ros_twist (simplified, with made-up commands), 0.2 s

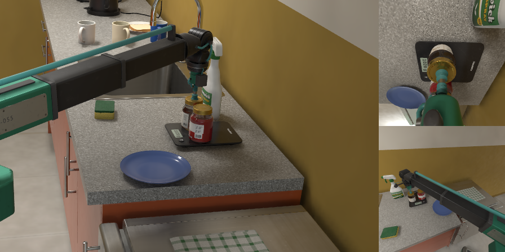R 214 911 118, 0 0 -100, 50 87 0, 0. Camera 1084 -750 831, -43 81 -40, 87 49 7

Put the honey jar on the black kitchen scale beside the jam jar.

twist: {linear: {x: 0.003, y: 0.000, z: -0.011}, angular: {x: 0.00, y: 0.00, z: 0.00}}
gripper: {position: 0.000}
